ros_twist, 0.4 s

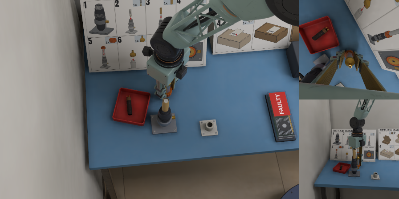R 660 -497 28, -2 -2 -100, -68 -74 3, 38. Camera 792 142 1362, -5 -41 -91, -99 10 1

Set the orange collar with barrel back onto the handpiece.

twist: {linear: {x: 0.000, y: 0.002, z: 0.115}, angular: {x: 0.00, y: 0.00, z: 0.00}}
gripper: {position: 0.029}
